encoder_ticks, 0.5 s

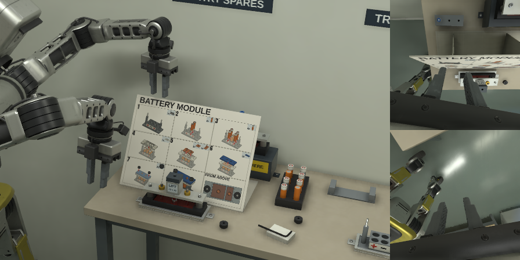R joints 117 1 -111 96 -61 79 12, 348 27 196, -5 -17 -98, 95 -30 0, 32. L joints 130 68 -116 88 -76 101 -94, 428 418 301, 0 -1 -100, 92 -39 0, 34. Torso joints 476. Base. Camera 842 -1295 1078, -15 88 -46, 98 18 3
3376,2057,784,3142,1350,2942,2186,32,3529,2818,723,3052,1189,3202,974,34,476,0,0,2048

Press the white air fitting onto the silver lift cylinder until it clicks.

3374,2056,782,3143,1348,2939,2187,32,3486,2906,686,2942,1105,3152,1184,34,478,0,0,2048
